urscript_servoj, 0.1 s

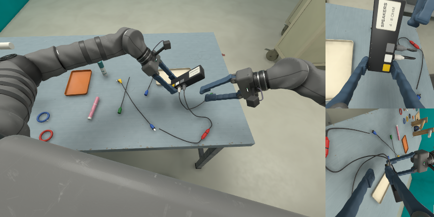R joints 72 54 -85 112 -80 51 -149, 468 -54 154, -1 79 -61, 6 61 79, 28. L joints 63 47 -74 100 -98 67 -57, 525 84 101, 2 -67 -75, -99 -13 9, 56. Camera 87 17 612, 51 13 -85, 25 -97 0
servoj([1.2542, 0.9352, -1.4873, 1.9550, -1.3897, 0.8883, -2.6091]) # right
rq_move(197) # right
servoj([1.0982, 0.8196, -1.2833, 1.7500, -1.7168, 1.1774, -0.9882]) # left
rq_move(140) # left

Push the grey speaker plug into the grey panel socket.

servoj([1.3631, 0.9779, -1.5426, 1.9493, -1.4830, 1.0375, -2.5213]) # right
servoj([1.1726, 0.8092, -1.3323, 1.8290, -1.8602, 1.2763, -0.5181]) # left
rq_move(160) # left
